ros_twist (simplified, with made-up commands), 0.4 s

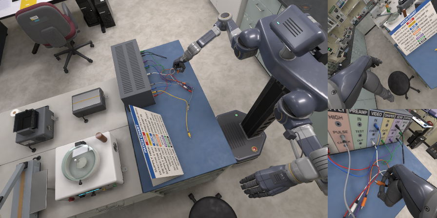R 433 -387 933, 12 27 -95, 60 -79 -15, 0, tips 17 36 106, 20 56 108, 6 45 62, -10 43 56, -22 42 51. L 377 432 1260, 0 0 -100, -100 0 0, 96, tips 15 12 123, 21 -106 124, 4 -106 125, -13 -107 122, -28 -104 102. Base. Camera 639 438 1994, -2 -47 -88, -96 26 -12

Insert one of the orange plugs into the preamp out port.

right_twist: {linear: {x: 0.126, y: -0.023, z: -0.010}, angular: {x: 0.09, y: 0.04, z: -1.19}}
right_gripper: {position: 0.000}
right_thumb: {thumb_x: 0.000, thumb_y: 0.000, thumb_z: 0.000}
right_index: {index_x: 0.000, index_y: 0.000, index_z: 0.000}
right_middle: {middle_x: 0.000, middle_y: 0.000, middle_z: 0.000}
right_ring: {ring_x: 0.000, ring_y: 0.000, ring_z: 0.000}
right_little: {little_x: 0.000, little_y: 0.000, little_z: 0.000}
left_twist: {linear: {x: 0.000, y: 0.000, z: 0.000}, angular: {x: 0.00, y: 0.00, z: 0.00}}
left_gripper: {position: 0.096}
left_thumb: {thumb_x: 0.000, thumb_y: 0.000, thumb_z: 0.000}
left_index: {index_x: 0.000, index_y: 0.000, index_z: 0.000}
left_middle: {middle_x: 0.000, middle_y: 0.000, middle_z: 0.000}
left_ring: {ring_x: 0.000, ring_y: 0.000, ring_z: 0.000}
left_little: {little_x: 0.000, little_y: 0.000, little_z: 0.000}
cmd_vel: {linear: {x: 0.000, y: 0.000}, angular: {z: 0.000}}
